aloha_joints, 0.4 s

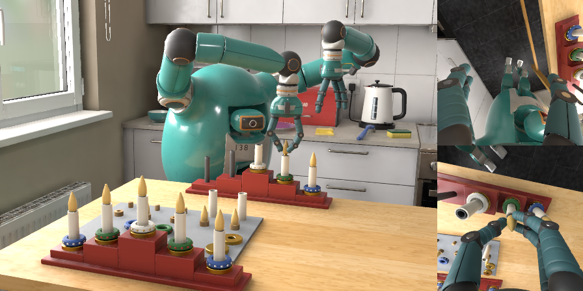R joints 122 58 -94 108 -65 79 -158, 412 -105 160, -1 1 -100, 67 74 0, 8, tips 0 -13 145, 12 12 146, -12 12 146. L joints 111 69 -62 117 -62 101 -1, 349 155 251, 1 0 -100, 19 -98 0, 126, tips 0 75 145, 12 -74 147, -12 -74 147. Torso joints 475. Base. Camera 1485 -1167 467, -78 60 -20, 61 79 1
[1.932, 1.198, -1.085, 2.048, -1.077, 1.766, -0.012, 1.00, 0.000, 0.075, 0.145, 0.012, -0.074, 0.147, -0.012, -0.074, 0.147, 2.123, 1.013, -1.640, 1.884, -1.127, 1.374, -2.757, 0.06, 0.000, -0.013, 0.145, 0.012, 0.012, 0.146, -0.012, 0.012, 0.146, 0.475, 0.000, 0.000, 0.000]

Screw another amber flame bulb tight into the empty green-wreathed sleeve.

[1.937, 1.196, -1.083, 2.046, -1.076, 1.769, -0.010, 1.00, 0.000, 0.075, 0.145, 0.012, -0.074, 0.147, -0.012, -0.074, 0.147, 2.191, 1.005, -1.731, 1.883, -1.084, 1.324, -2.138, 0.00, 0.000, -0.004, 0.142, 0.012, 0.006, 0.144, -0.012, 0.007, 0.145, 0.474, 0.000, 0.000, 0.000]
